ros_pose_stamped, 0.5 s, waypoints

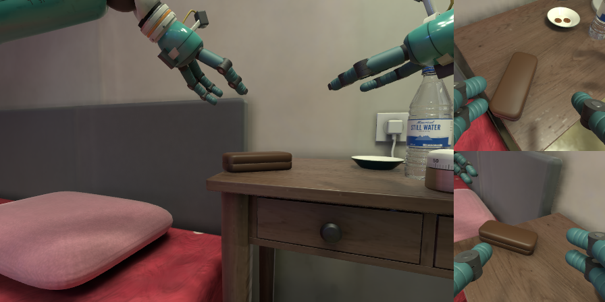R 622 -21 933, 59 76 -28, 81 -57 18, 69, tips 0 -44 145, 12 42 146, -12 42 146. L 614 205 928, 62 -49 -62, -62 -79 1, 80, tips 0 49 146, 12 -48 147, -12 -48 147. Camera 170 33 853, 93 36 -9, 36 -93 0
right_pose: {position: {x: 0.6225, y: -0.0205, z: 0.9332}, orientation: {x: -0.683, y: -0.414, z: -0.563, w: 0.213}}
right_gripper: {position: 0.0690}
right_thumb: {thumb_x: 0.0000, thumb_y: -0.0438, thumb_z: 0.1453}
right_index: {index_x: 0.0115, index_y: 0.0423, index_z: 0.1464}
right_middle: {middle_x: -0.0115, middle_y: 0.0423, middle_z: 0.1464}
left_pose: {position: {x: 0.6136, y: 0.2054, z: 0.9279}, orientation: {x: 0.851, y: -0.291, z: 0.412, w: 0.147}}
left_gripper: {position: 0.0795}
left_thumb: {thumb_x: 0.0000, thumb_y: 0.0490, thumb_z: 0.1461}
left_index: {index_x: 0.0115, index_y: -0.0476, index_z: 0.1469}
left_middle: {middle_x: -0.0115, middle_y: -0.0476, middle_z: 0.1469}

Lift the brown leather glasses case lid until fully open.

right_pose: {position: {x: 0.6663, y: 0.0285, z: 0.8533}, orientation: {x: -0.757, y: -0.305, z: -0.564, w: 0.129}}
right_gripper: {position: 0.0698}
right_thumb: {thumb_x: 0.0000, thumb_y: -0.0437, thumb_z: 0.1454}
right_index: {index_x: 0.0115, index_y: 0.0432, index_z: 0.1464}
right_middle: {middle_x: -0.0115, middle_y: 0.0432, middle_z: 0.1464}
left_pose: {position: {x: 0.6892, y: 0.1775, z: 0.8646}, orientation: {x: 0.892, y: -0.408, z: 0.194, w: 0.035}}
left_gripper: {position: 0.0802}
left_thumb: {thumb_x: 0.0000, thumb_y: 0.0494, thumb_z: 0.1461}
left_index: {index_x: 0.0115, index_y: -0.0486, index_z: 0.1469}
left_middle: {middle_x: -0.0115, middle_y: -0.0486, middle_z: 0.1469}
